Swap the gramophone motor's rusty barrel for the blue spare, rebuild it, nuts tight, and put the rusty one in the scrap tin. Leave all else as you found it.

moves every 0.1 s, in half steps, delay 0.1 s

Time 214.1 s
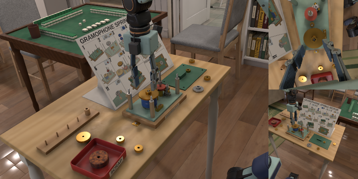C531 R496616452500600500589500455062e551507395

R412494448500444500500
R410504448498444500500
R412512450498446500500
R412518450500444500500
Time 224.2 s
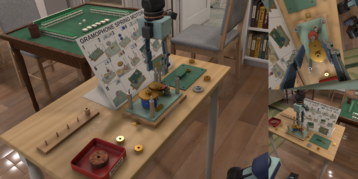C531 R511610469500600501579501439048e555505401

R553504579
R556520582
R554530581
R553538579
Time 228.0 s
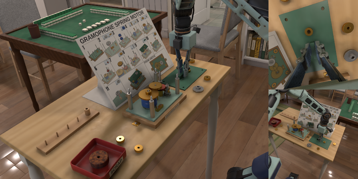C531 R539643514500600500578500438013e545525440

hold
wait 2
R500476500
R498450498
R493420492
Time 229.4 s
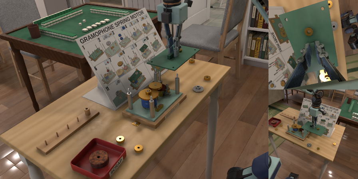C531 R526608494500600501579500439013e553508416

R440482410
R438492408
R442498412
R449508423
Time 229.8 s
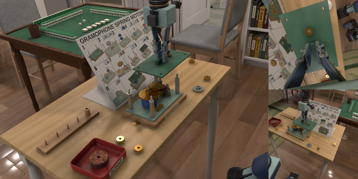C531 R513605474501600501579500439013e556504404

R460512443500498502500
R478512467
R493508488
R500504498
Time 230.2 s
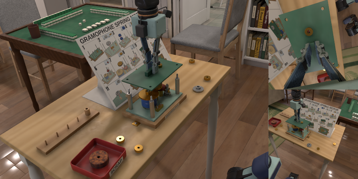C531 R505607461500600501580500439013e556504398

hold
hold
hold
R500500502
R502502500
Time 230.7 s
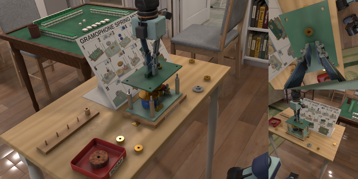C531 R505608461500600500579500439013e556504398

R502504500
R500506500
R500508500
R500510500
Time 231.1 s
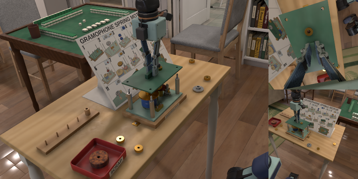C531 R505609461500600500579500439013e555504398

R502508500
R502508500
R500508500
R500510500
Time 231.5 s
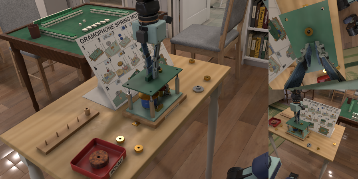C531 R505612461500600500580500439013e555505399

R500510500
R500508500
R500508500
R500508500
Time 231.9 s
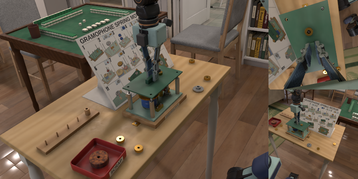C531 R505615461500600500579500439013e553505399

R500508500
R500508500
R502508500
R502508500
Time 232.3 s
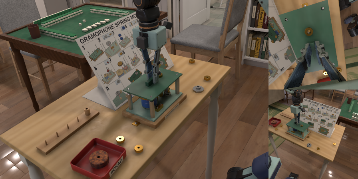C531 R505617461500600500579500439013e552506399

R500508500
R500508500
R500508500
R500508500
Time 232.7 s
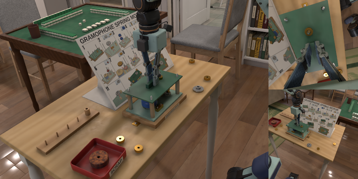C531 R505619461500600500580500439013e551507400

R500508500
R500498500
hold
hold
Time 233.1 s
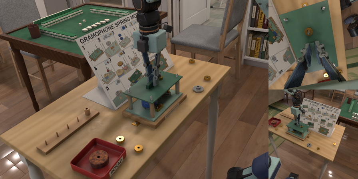C531 R505620461500600500580500439013e551507400

hold
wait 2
R500500500500500500517
hold
hold
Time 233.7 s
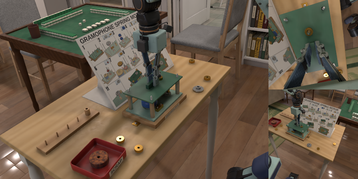C531 R505620461500600500579500439016e551507400

hold
hold
hold
R500482498
R500464498
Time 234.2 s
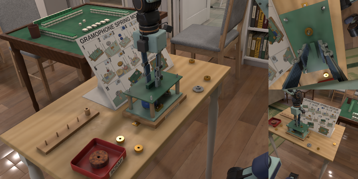C531 R505620461500600500579500439030e551507400

R500454494
R495456486500500500512
R487470463
R484490437
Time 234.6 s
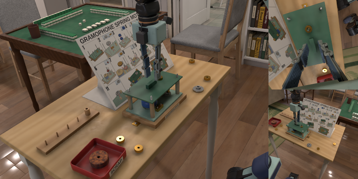C531 R504611460499600500579501439033e556504398

R476510417
R474524412
R474536410
R476540409
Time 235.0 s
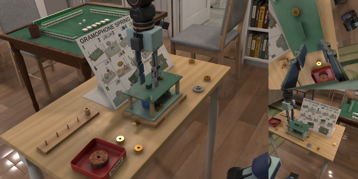C531 R500612444500600501579500439042e559502391

R476544411
R476548413
R476552417
R477554419
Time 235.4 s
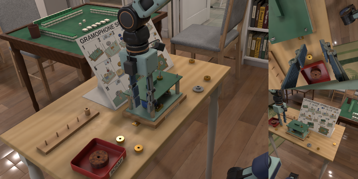C531 R495621424500600500579500439042e557504384

R479556425e475526460
R481558433
R487554453
R492542472
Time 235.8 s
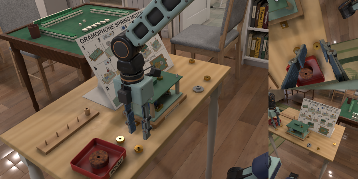C531 R490634407501600500579500439042e551510375

R497522490
R500506496
hold
hold
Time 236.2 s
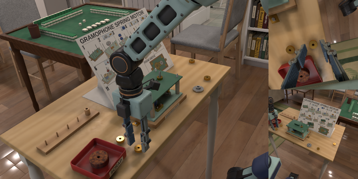C531 R489640404500600500579500439042e548513374

hold
R500502502
R498506502
R498510502
R500510500
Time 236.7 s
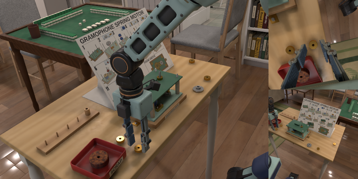C531 R489641404500600500579500439042e548513374

R500510500
R500512500
R500512500
R500510500
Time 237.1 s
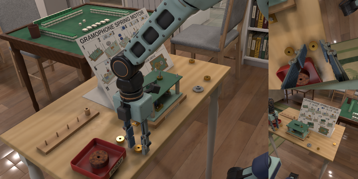C531 R489643404500600500579500439042e547514374

hold
hold
hold
R500500500500500500474
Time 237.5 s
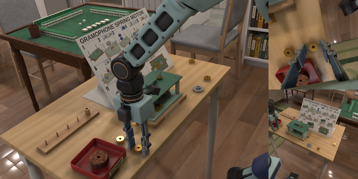C531 R489644404500600500579500439042e546515374

hold
hold
hold
hold
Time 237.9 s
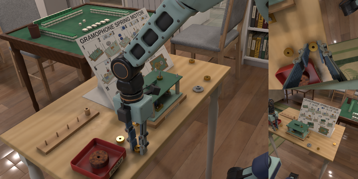C531 R489644404500600500579500439025e546515374

hold
hold
hold
R500486500500484500500
R502470502500462500500
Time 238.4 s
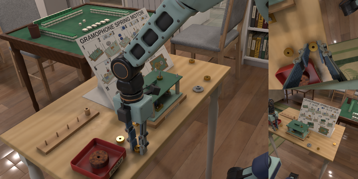C531 R489644404500600500579500439025e546515374

R502462504500432500500
R505464508500406498500
R505462516500392498500
R507462520498390498500
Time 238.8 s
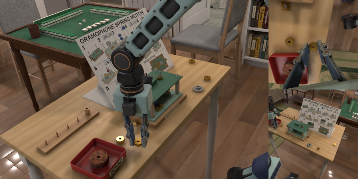C531 R490637405500600501598500483025e551509379

R510464523498392498500
R510466527500390498500
R510468529500390498500
R512470531500390498500e522486531
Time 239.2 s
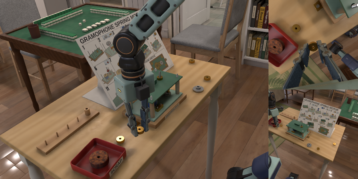C531 R492629410500600500579500561025e557504390

R512470531500390498500
R512474531500392498500
R512474535500392498500
R512474535500390498500
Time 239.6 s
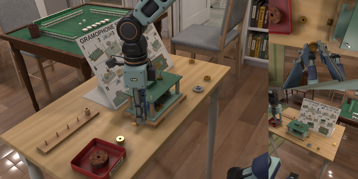C531 R494623417500600500509500600025e562501397

R514476535500390498500
R512478535500390498500
R515478537498390498500
R515480537498392498500
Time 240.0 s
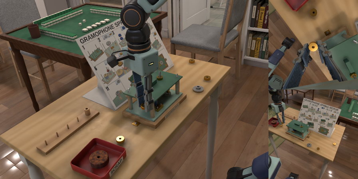C531 R497617425500600500433500574025e566499403

R512482535500392500500
R512484533500390500500
R512488529500390498500
R510492523500390500500
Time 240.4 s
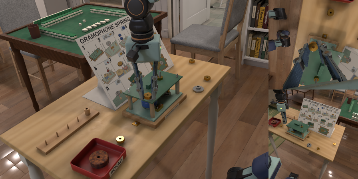C531 R500613433500600500400500502025e570497408

R505498518500390500500e505498508
R505502512500396500500
R500508506500424498500
R500510502500460500500
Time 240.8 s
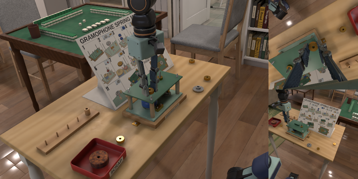C531 R501612437500600500430500429025e572497411

R500506500500484500500
hold
hold
hold
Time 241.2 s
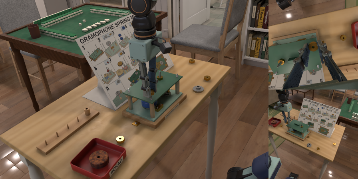C531 R501614437500600501444501417025e571497412

R502500500
R504504502
R504508502
R502510500498498500500
R500510500
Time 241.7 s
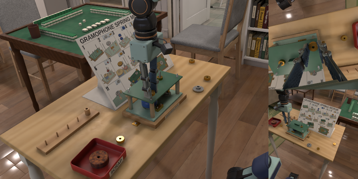C531 R502615437500600500444500417025e571497412

R500510500500500500500
R500510500
R500510500
R500510500
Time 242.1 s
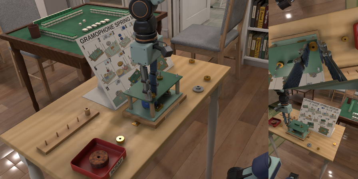C531 R502617437500600500445500417025e570498412

R500510500
R500510500
R500500500
hold
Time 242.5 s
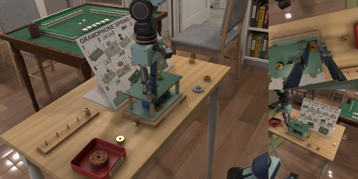C531 R502618437500600500445500417025e569498413

hold
hold
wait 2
R500500500500508500500
R500500500500550500500
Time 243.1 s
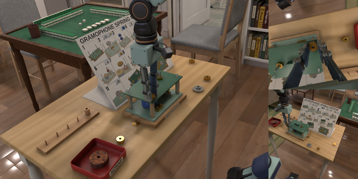C531 R502618437500600500445500417025e570498413

R500500500500596500500
R500500500502616500500
R500500500502618500500
R500500500502620502500
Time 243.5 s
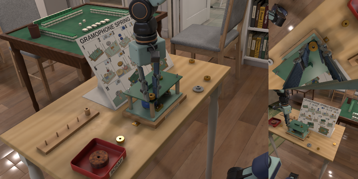C531 R502618437500600500408500461025e569498411

R500500500502618500500
R500500500502618502500
R500500500502620502500
R500500500502620502500
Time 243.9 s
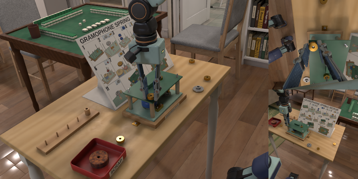C531 R502618437500600500412500548025e568498408

R500500500502618502500
R502500500502620502500e493502478
R502498502502620502500
R502498502502620502500
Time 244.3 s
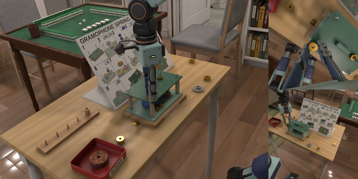C531 R502618437500600500483500599025e566499404

R502498502502620502500
R502498500502618502500
R500498500502618502500
R500498502502620500500
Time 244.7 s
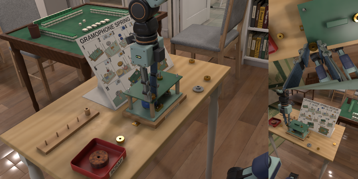C531 R502618437500600500566500575025e565499400

R500498502502620500500e484506473
R502498502502622502500
R502498502502620502500
R502498502502620502500
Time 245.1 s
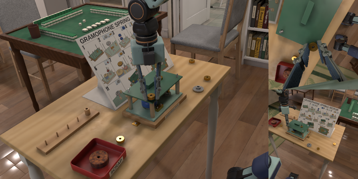C531 R502618437500600500600500494025e562500395

R500496502502620502500
R500496502502618502500e483514463
R502496502502620502500
R502496502502620502500
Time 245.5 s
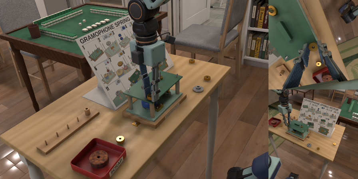C531 R502619437500600500558500418025e559502389

R502496502502614502512
R500496502502572500500
R500498500502518500500
R500502500500456498500
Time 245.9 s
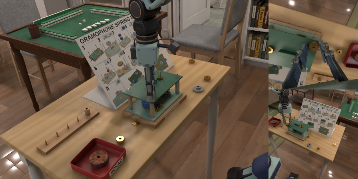C531 R502618437500600500486500401037e555505382

R500500500500406498500
R500500500500382498500
R500500498500378500500
R500500500498382500500
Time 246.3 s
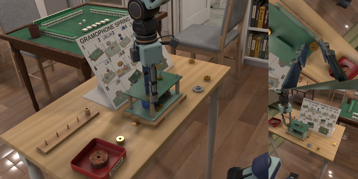C531 R502618438500600500542500409037e558503388

R500500500498382498500
R500502500500380498500e510494523
R500500498500380498500
R500500498498380498500
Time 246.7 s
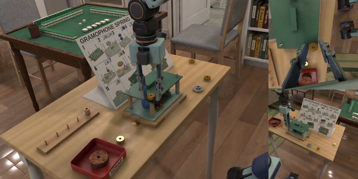C531 R502618438500600500597500475037e562500394

R500500502498380498500
R500500502498380500500
R500500500498380500500
R500500498500380498500
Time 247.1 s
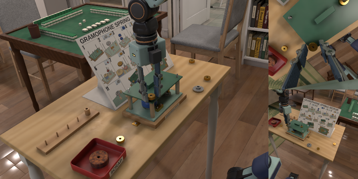C531 R502618438500600500579500561037e564499400

R500500498500380498500
R500500500498382500500
R500502502498380500500e505498512
R500502500500382498500
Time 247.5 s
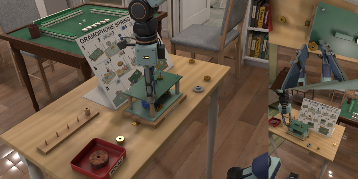C531 R502618437500600500501500600037e566498404

R500500498500382498500
R500500500500380500500
R500500500498380500500
R500500500500380498500
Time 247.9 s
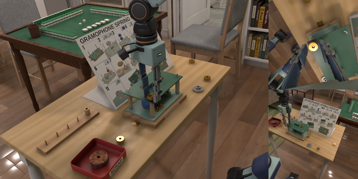C531 R502618437500600500423500564037e567498407

R500500500500382498500
R500500500498380500500
R500500500498388500481
R500500500500428500500
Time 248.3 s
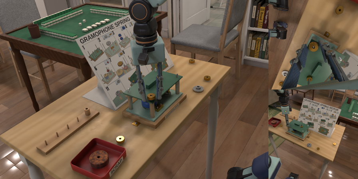C531 R502618437500600500402500479037e569498411

R500500500500482500500
R500500500500546500500
R500500500500594500500
R500500500502616500500
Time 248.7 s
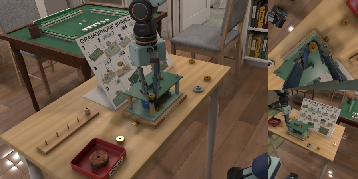C531 R502618437500600500407500463025e569498411

R500500500502622502492e492500476
R500500502502620502500
R500498502500620502500
R502498502500620500500
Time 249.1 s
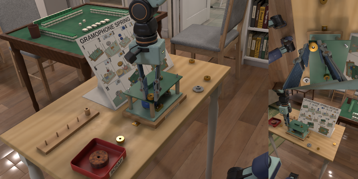C531 R502618437500600500412500548025e567498407

R502498500502620500500
R502498500502620500500
R502498502502622500500
R502498502502622500500
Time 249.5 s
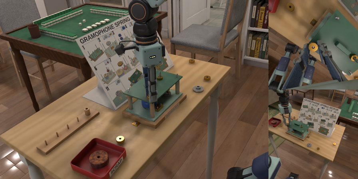C531 R502618437500600500483500598025e566499404

R502498500502620500500
R502498500502618500500
R502498500502620500500e490504473
R502498500502622500500
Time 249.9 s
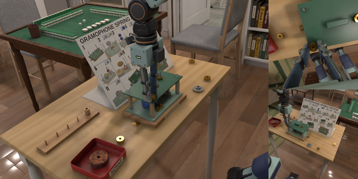C531 R502619437500600499566500575025e564499401

R502498500502620500500
R502498500502620500500
R502496500502618500500
R502496500502620502500
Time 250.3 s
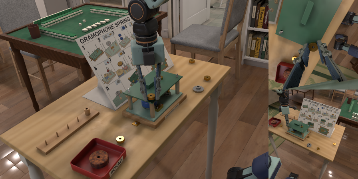C531 R502619437500600499600500494025e562500396

R502496502502620502500
R500496502502620502500e483512463
R500496502502620500500
R500496502502620500500
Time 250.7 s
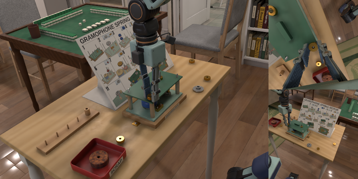C531 R502619437500600499558499418025e559502389

R500494502504612502512
R500494502504572502500
R500498500502528500500
hold
